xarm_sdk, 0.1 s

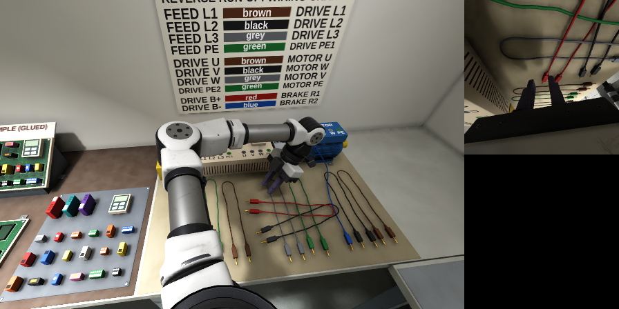R 662 -170 59, -14 45 -88, -95 -30 0, 26. Base. Head -6 43. Camera 252 -8 607, 72 -7 -69, -10 -100 0
arm.set_servo_cartesian([662.4, -170.1, 58.8, -180.0, 28.2, -72.6])
arm.set_gripper_position(203)
base.move(0.0, 0.0, 0.0)
head.move(-5.7, 43.5)

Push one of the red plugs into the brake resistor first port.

arm.set_servo_cartesian([659.1, -166.8, 53.7, -180.0, 30.5, -73.6])
